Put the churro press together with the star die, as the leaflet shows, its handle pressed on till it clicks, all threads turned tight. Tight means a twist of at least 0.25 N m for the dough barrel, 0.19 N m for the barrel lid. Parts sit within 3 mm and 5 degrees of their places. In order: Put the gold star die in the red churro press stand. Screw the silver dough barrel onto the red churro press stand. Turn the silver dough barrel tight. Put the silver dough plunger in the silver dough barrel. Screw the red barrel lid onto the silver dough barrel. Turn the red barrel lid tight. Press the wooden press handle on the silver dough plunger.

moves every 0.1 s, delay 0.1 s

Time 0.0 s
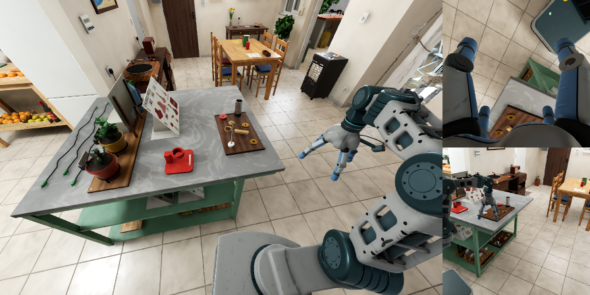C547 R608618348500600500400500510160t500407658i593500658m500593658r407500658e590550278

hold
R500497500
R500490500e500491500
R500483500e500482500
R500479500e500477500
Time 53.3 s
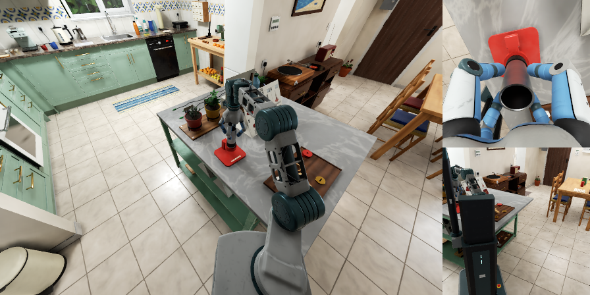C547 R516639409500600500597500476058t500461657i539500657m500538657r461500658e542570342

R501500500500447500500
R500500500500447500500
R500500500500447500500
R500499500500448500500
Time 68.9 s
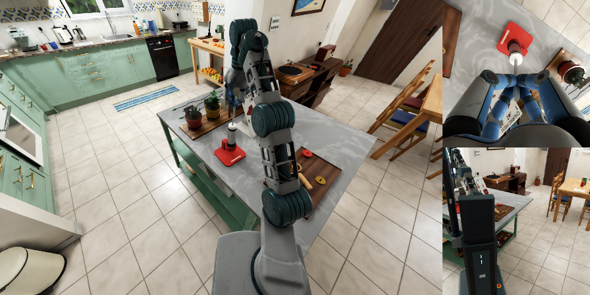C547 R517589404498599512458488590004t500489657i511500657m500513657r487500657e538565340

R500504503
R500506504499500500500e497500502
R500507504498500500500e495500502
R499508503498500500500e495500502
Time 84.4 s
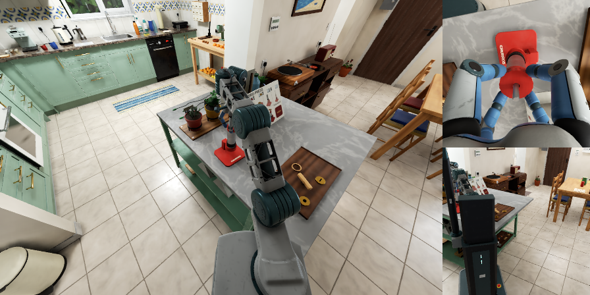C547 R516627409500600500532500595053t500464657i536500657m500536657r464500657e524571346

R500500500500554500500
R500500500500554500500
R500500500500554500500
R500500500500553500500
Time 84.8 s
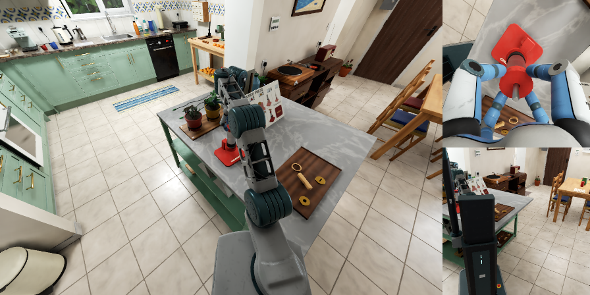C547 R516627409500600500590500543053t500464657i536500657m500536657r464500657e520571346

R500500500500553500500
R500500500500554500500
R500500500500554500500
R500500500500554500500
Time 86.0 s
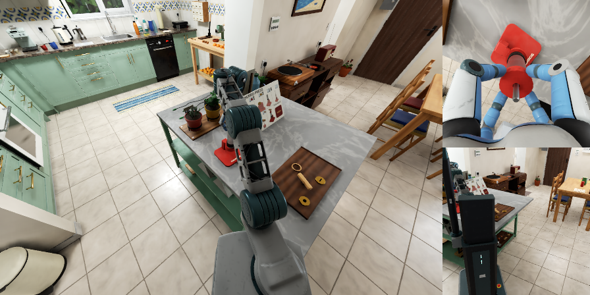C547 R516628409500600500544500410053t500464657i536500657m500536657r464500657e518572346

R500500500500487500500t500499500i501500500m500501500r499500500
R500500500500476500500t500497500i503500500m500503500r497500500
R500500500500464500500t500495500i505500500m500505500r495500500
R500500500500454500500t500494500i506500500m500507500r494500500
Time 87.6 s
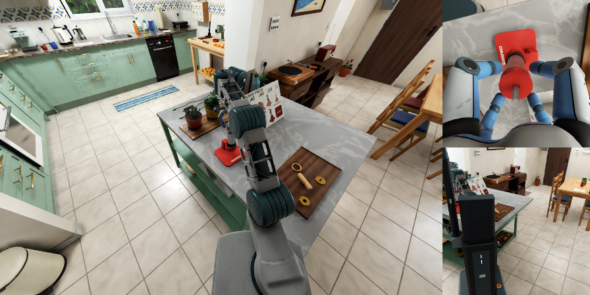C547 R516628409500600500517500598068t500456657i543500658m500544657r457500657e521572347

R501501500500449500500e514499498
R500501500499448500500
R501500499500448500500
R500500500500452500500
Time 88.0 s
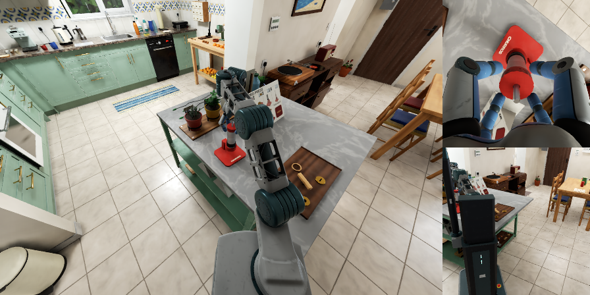C547 R516628409500600500437500578068t500456657i543500658m500544657r457500657e527572345

R500500500500470500500
R500499500500489500500
R499499500
hold
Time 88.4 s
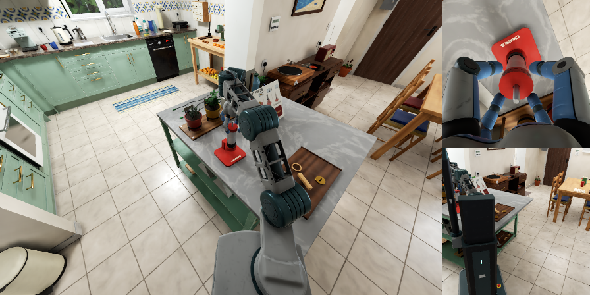C547 R516628409501600500418500557068t500456657i543500658m500544657r457500657e529571345

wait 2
Rt500505500i495500500m500495500r505500500
R500500500500502500500
Rt500505500i495500500m500495500r505500500
R500500500500504500500t500505500i495500500m500495500r505500500
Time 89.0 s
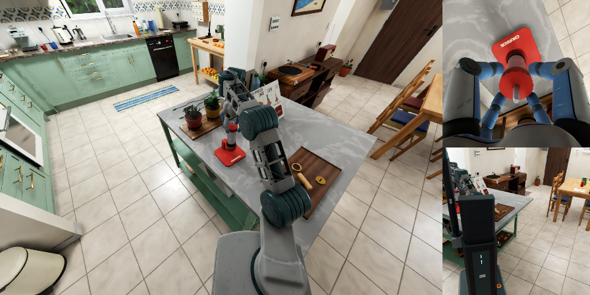C547 R516628409500600500419500559060t500460657i540500658m500540657r460500657e529572345

R501500500500513500500t500505500i495500500m500495500r505500500
R500500500500524500500t500502500i495500500m500495500r505500500
R499500500500537500500t500502499i496500499m500496499r503500499
R500501500500547500500t500505498i491500497m500492497r508500497
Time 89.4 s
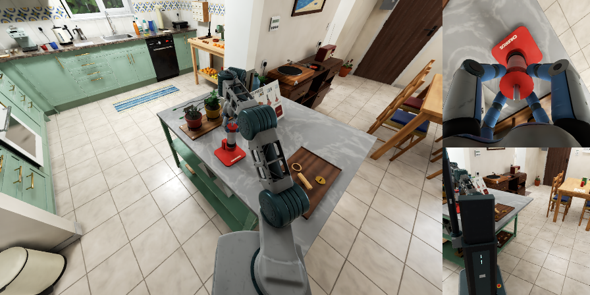C547 R516628409500600500432500573054t500464658i537500658m500537658r463500658e528572345

R500501500500552500500t500508497i487500495m500487495r512500495
R500500500500553500500r512500496
R500500500500553500500
R500500500500553500500
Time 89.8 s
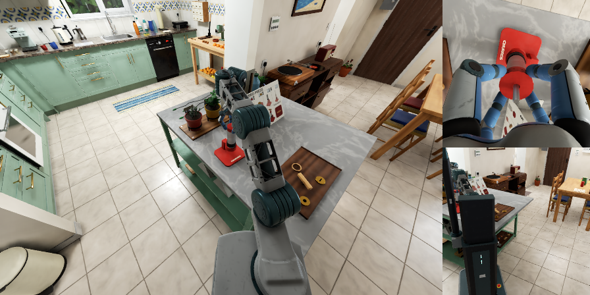C547 R516628409500600500497500600052t500464657i536500657m500536657r464500657e523572346

R500500500500554500500
R500500500500554500500
R500500500500553499500
R500500500500553499500
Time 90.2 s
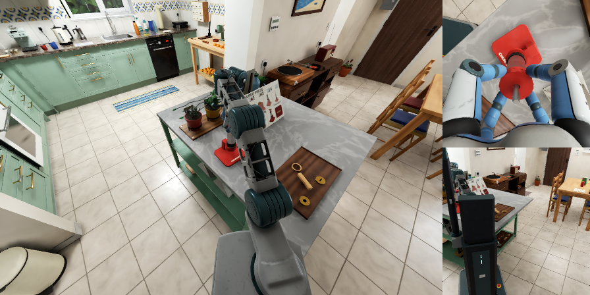C547 R516628409500600500569500572052t500464657i536500657m500536657r464500657e520572347

R500500500500553500500
R500500500500553500500
R500500500500553500500
R500500500501554500500
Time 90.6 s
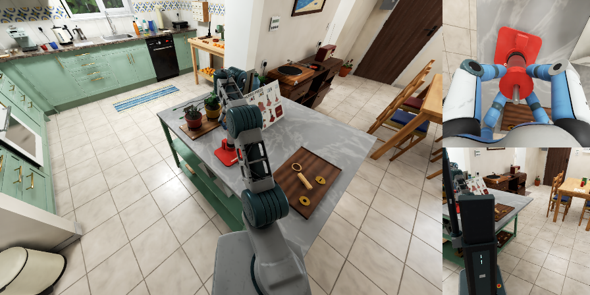C547 R516628409500600500600500503052t500464657i536500657m500536657r464500657e518572346

R500500500501554500500
R500500500500553500500
R500500500500553500500
R500500500500553500500
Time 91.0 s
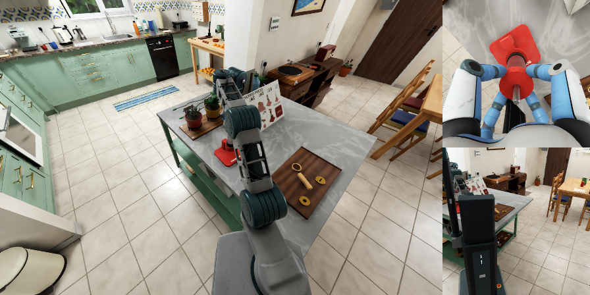C547 R516628409500600500566500425052t500464657i536500657m500536657r464500657e518572346

R500500500500554500500
R500500500500554500500
R500500500500553500500
R500500500500553500500
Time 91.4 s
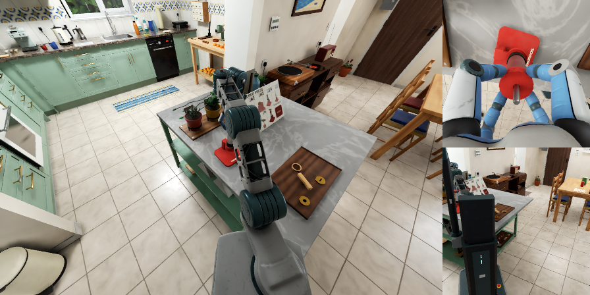C547 R516628409500600500503500400052t500464657i536500657m500536657r464500657e517572346

R500500500500553500500
R501500499500543500500
R501500499500523500500e504500501
hold
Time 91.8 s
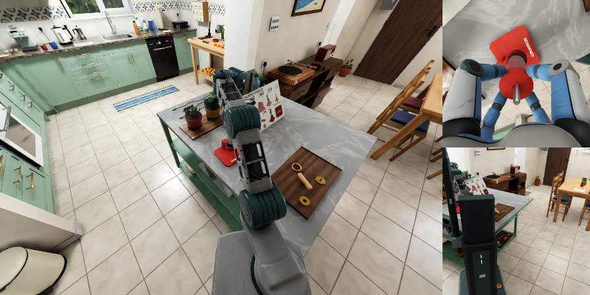C547 R516629409500600500436500423052t500464657i536500657m500536657r464500657e517573346

hold
hold
R501500499500498500500t500504499i494500498m500494498r506500498
R501500499500496500500t500501500i499500500m500501500r499500500
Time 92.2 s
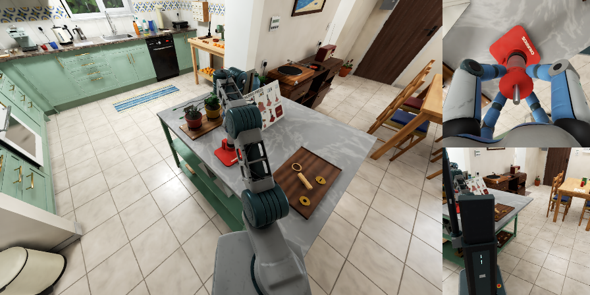C547 R516629409500600500431500427052t500464657i536500657m500536657r464500657e518573347

R501500499500487500500t500498500i502500500m500502500r498500500
R501500499500476500500t500496500i504500500m500504500r496500500
R500500499500463500500t500494500i507500500m500506500r495500500
R500500500500453499500t500494500r495500500
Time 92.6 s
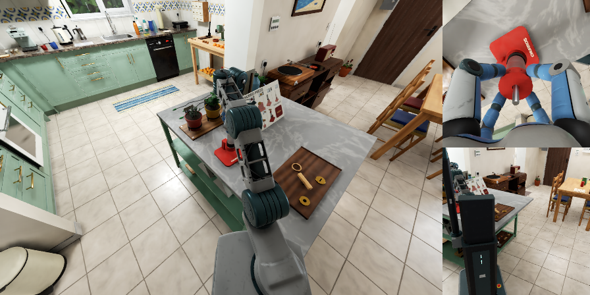C547 R516629409500600501446500416057t500462657i538500657m500538657r461500657e518573347

R500500500500448499500t500497500r497500500
R500500500500448500500
R500500500500448500500
R501500500500448500500
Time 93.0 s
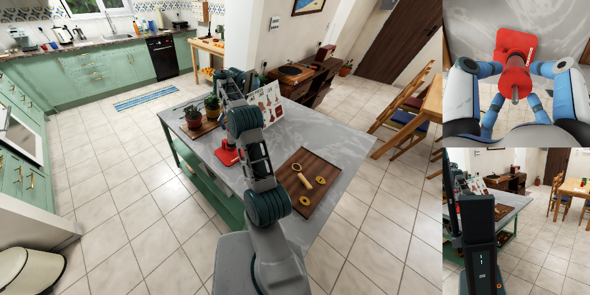C547 R516629409500600500524500403068t500457657i543500657m500543657r457500657e520573347

R500500500500448500500
R500500500500448500500e512500499
R500500500500448500500
R501499499500448500500
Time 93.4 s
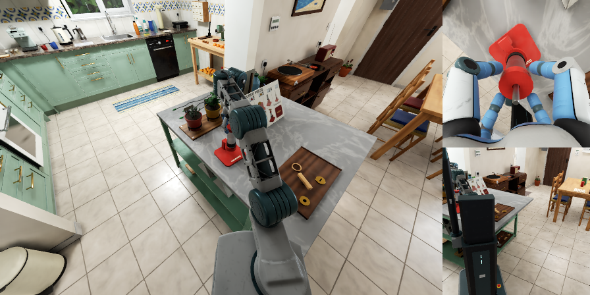C547 R516629409500600501579500439068t500457657i543500657m500543657r457500657e523573347

R500499500500448500500
R500500500500448500500
R501500500499448500500
R501499500499448500500
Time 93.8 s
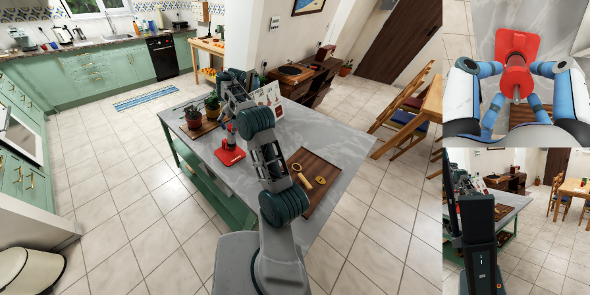C547 R516629409501600501599499511068t500457657i543500657m500544657r457500657e528573345

R500499500500448501500
R500500500500449501500
R501500501500449501500
R499499501500448501500
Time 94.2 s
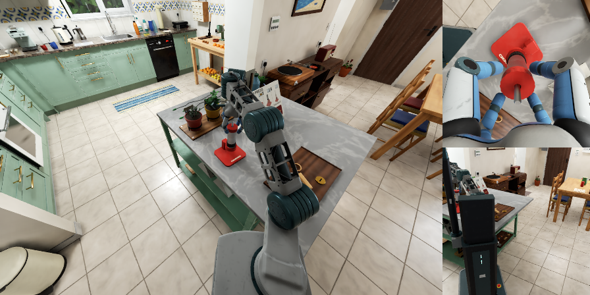C547 R516629409500600500564499577068t500457657i543500657m500544657r457500657e534572343

R500499500500448500500
R501499500500449500500
R500499500500449501500
R500499501499448501500
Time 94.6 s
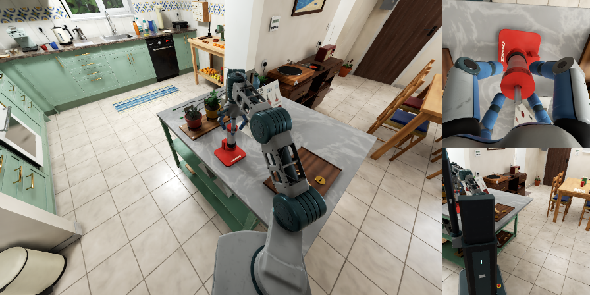C547 R516629409500600501492500600068t500457657i543500657m500544657r457500657e539572342

R501499501500448500500
R500499501500449500500e510510505
R500499500500449500500e507517507
R502499501500452500500e503515505
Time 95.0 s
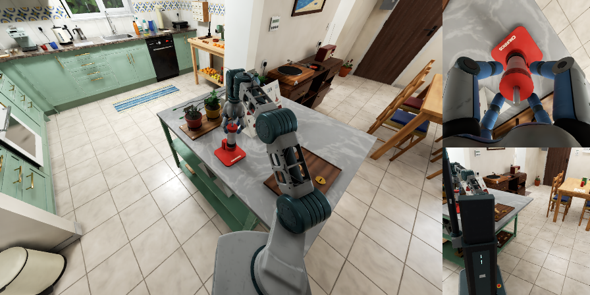C547 R516629409500600500425500566068t500457657i543500657m500544657r457500657e544574343

R499500500500469501500
hold
R500500500
hold
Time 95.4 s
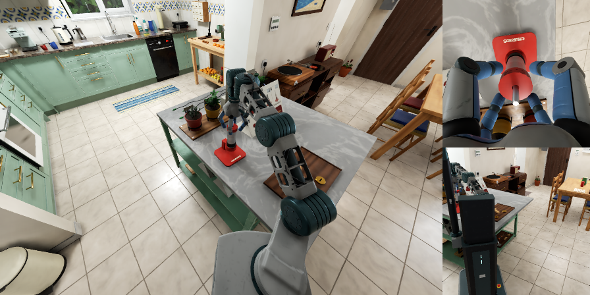C547 R516628409499600500403499526068t500457657i543500657m500544657r457500657e544578344

hold
hold
Rt500504500i495500500m500495500r505500500
R500500500500501500500
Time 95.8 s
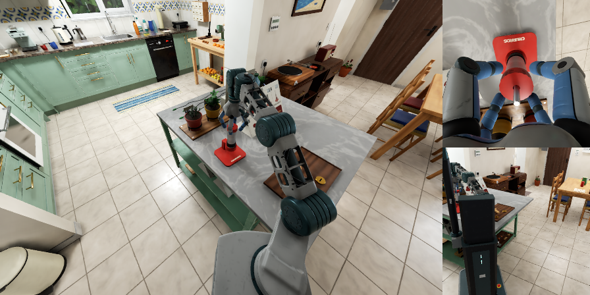C547 R516628409499600500403499526068t500457657i543500657m500544657r457500657e544578344

R500500500500502500500t500504500i495500500r505500500
R500500500500505500500t500504500i495500500m500496500r505500500
R500500500500513500500t500504500i495500500m500496500r505500500
R500500500500523500500t500504500i495500500m500501500r499500500e500499500
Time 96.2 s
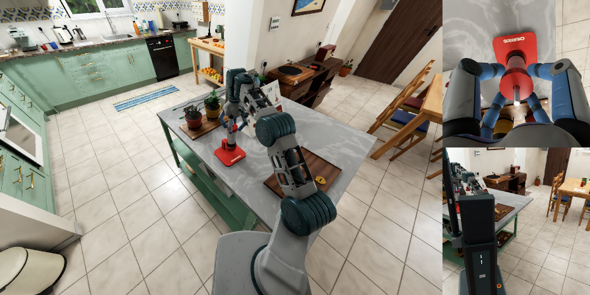C547 R516628409499600500405499532057t500463657i537500657m500539657r462500658e544577343

R500500500500537500500t500500501i499500499m500498499r502500499
R500500500499548500500t500503499i494500498m500493498r508500498
R500500500499553500500t500506497i489500496m500487496r513500496
R500500500500553500500t500507497i487500496m500486496r514500496
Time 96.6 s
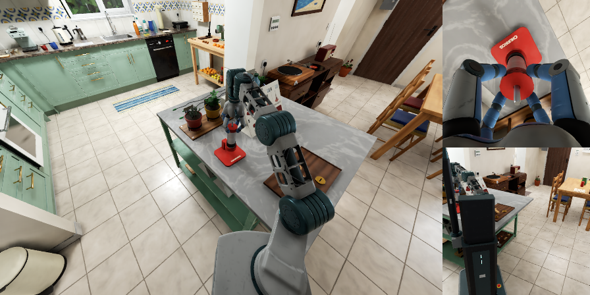C547 R516629409499600500431500572056t500464658i537500657m500539657r462500658e543575343

R501500500501553499500
R501500500500553499500
R501500500500554500500i487500496
R501500500500554500500
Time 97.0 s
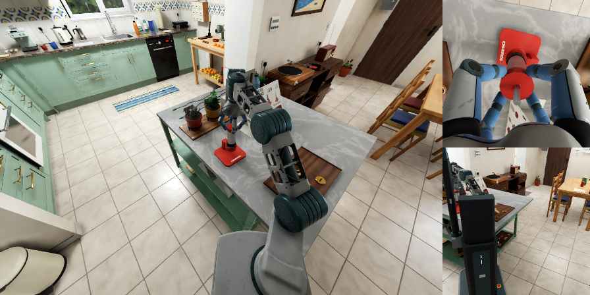C547 R516629409500600500502500600054t500465657i536500657m500538657r463500657e539573343

R501500500500553499500
R501500500500553499500
R501500500500553500500
R502500499500553500500
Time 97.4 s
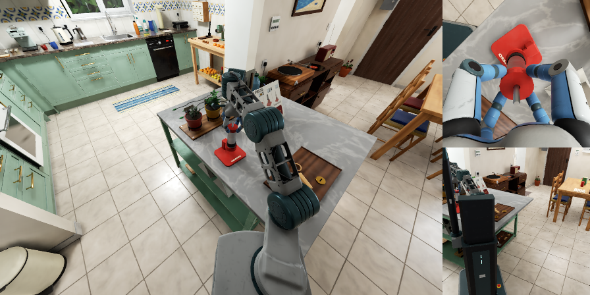C547 R516629409500600500572500569054t500464657i536500657m500538657r463500657e533573344

R502500499500553499500
R502500499500553499500
R502500499500553500500
R502500499499554500500
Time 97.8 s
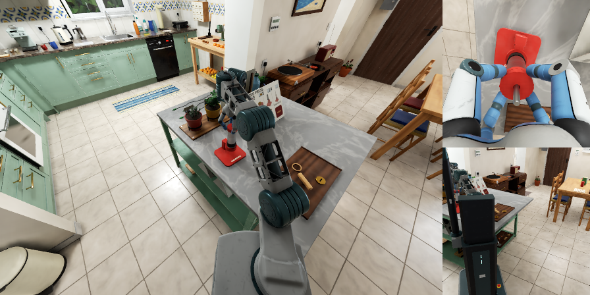C547 R516629409500600501600500498054t500464657i536500657m500537657r464500657e527573346

R502500499499554500500
R501500499500553499500
R502500498500553499500
R502500498500553500500
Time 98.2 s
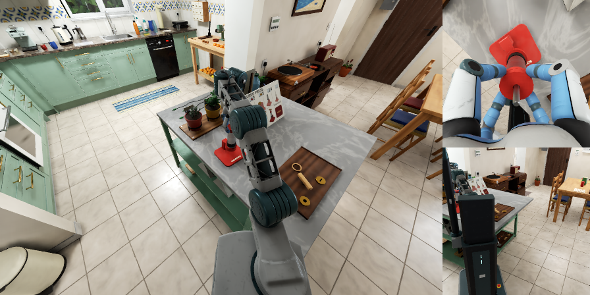C547 R516629409500600500569500428054t500464657i536500657m500537657r463500657e521573347

R501500498500553500500i487499496m501489497r513499496
R501500499499553500500
R501500499499553500500
R501500498500550500500
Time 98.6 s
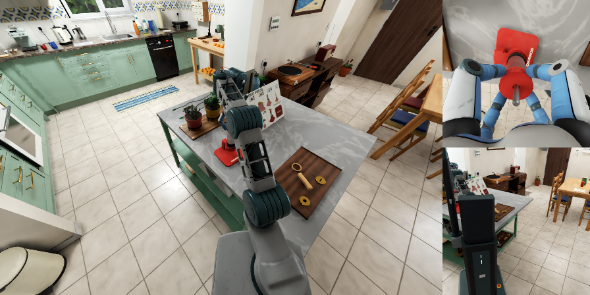C547 R516629409500600500498500400054t500464657i536500657m500537657r463500657e519573347

R501500498500531500500i488499496m501489497r514499496
R500500499500511500500i488499496m501489496r514499495
Ri488499496m501489496r514499495
Ri488498496r514498495
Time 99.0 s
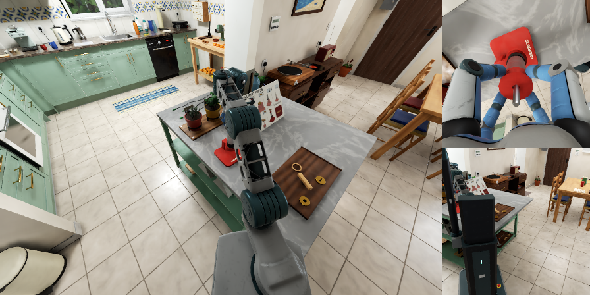C547 R516629409500600500451500413054t500464657i535500657m500537657r463500658e518573347

Ri488498496r514498495
Rt500503499i494499498m500494498r507499498
R500499499499497500500t500499500i501500500m500500501r500500501
R500499499499491500500t500498500i502500500m500502500r498500500
R500500499500481500500t500496500i504500500m500504500r496500500
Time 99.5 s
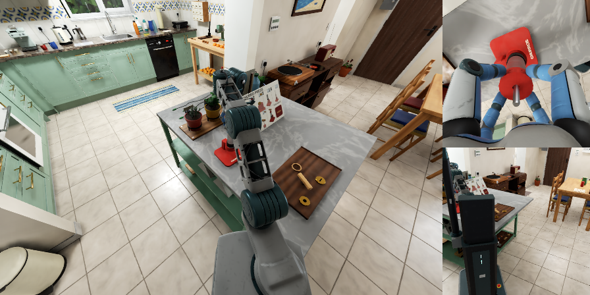C547 R516629409500600500452500412055t500463657i536500657m500537657r462500658e518573347

R500500499500469500500t500496500i505500500m500505500r496500500
R500500500500457500500m500503500r497500500
R500500500500450500500t500498500i504500500m500502500
R499500500500447500500
